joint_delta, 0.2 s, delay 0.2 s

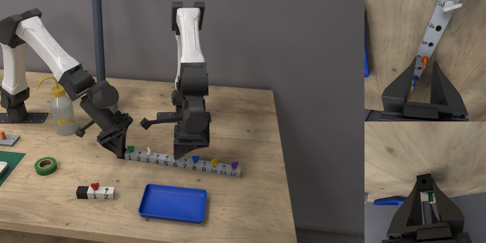R joints 58 21 109 14 79 -14, 278 94 20, 15 59 -79, -97 24 0, 25. L joints -3 0 122 58 90 83, 318 269 46, 1 0 -100, -100 7 -1, 32. Camera 1117 256 710, -82 3 -57, 3 100 1

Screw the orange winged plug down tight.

R500500500500500501490 L509540457504498273468
